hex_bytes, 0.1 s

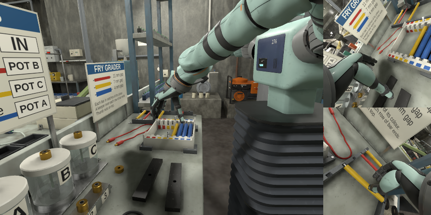R -18 276 1023, 2 100 -1, -98 2 21, 20, tips 13 23 105, 18 56 106, 3 55 105. L 15 185 547, 0 100 0, 85 0 -53, 81, tips 13 10 103, 18 -89 104, 3 -90 105. Base. Camera 1229, -1 26 97, 100 4 0

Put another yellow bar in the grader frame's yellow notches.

7FA8068277F07FC7FCBE78008008008008008008008008007FE7FB802800800800000800800800800800800800800800800800800
